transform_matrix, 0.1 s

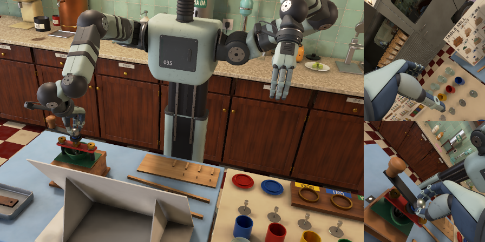R 466 -252 202, -1 -2 -100, -100 5 1, 18, tips 9 25 104, 21 53 105, 6 56 106, -8 36 46. L 438 344 445, 0 0 -100, -100 0 0, 81, tips 13 10 103, 18 -89 104, 3 -89 105, -11 -90 102. Base. Camera 1241 282 776, -84 -19 -51, -25 97 6
right matrix: -0.052 -0.999 -0.007 0.466 -0.998 0.052 -0.016 -0.252 0.016 0.007 -1.000 0.202; gripper: 0.018; thumb: 0.009 0.025 0.104; index: 0.021 0.053 0.105; middle: 0.006 0.056 0.106; ring: -0.008 0.036 0.046
left matrix: 0.000 -1.000 -0.001 0.438 -1.000 0.000 -0.001 0.344 0.001 0.001 -1.000 0.445; gripper: 0.081; thumb: 0.013 0.010 0.103; index: 0.018 -0.089 0.104; middle: 0.003 -0.089 0.105; ring: -0.011 -0.090 0.102
base: 0.000 0.000 0.000

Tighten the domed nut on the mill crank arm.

right matrix: -0.282 -0.959 -0.008 0.466 -0.959 0.282 -0.005 -0.252 0.007 0.006 -1.000 0.202; gripper: 0.003; thumb: 0.016 0.043 0.098; index: 0.019 0.045 0.102; middle: 0.005 0.043 0.101; ring: -0.008 0.035 0.047
left matrix: 0.000 -1.000 -0.001 0.438 -1.000 0.000 0.001 0.342 -0.001 0.001 -1.000 0.445
